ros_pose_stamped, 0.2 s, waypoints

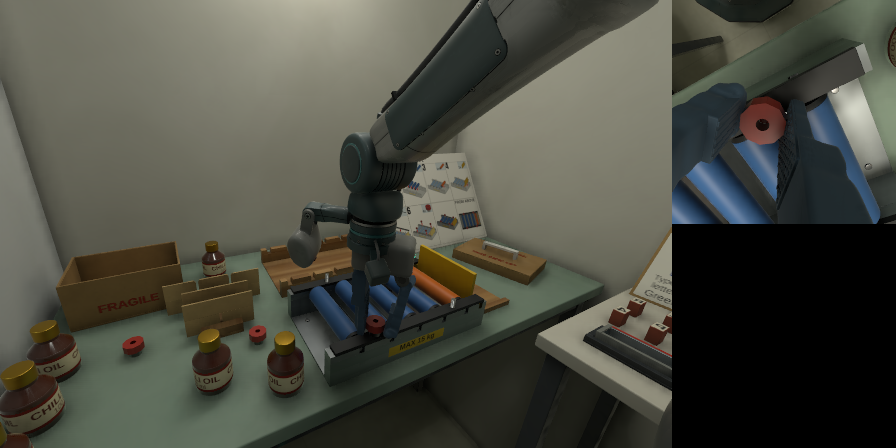R 370 -20 72, 0 -1 -100, 72 69 -1, 28. Base. Camera 60 212 377, 82 -46 -34, -48 -88 3
pose: {position: {x: 0.3702, y: -0.0199, z: 0.0723}, orientation: {x: 0.391, y: 0.920, z: -0.003, w: 0.001}}
gripper: {position: 0.0282}
base: {forward: 0.0000, left: 0.0000, turn_left: 0.000}

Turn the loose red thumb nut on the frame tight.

pose: {position: {x: 0.3741, y: -0.0259, z: 0.0720}, orientation: {x: 0.612, y: 0.791, z: 0.002, w: 0.002}}
gripper: {position: 0.0176}
base: {forward: -0.0002, left: 0.0000, turn_left: 0.000}
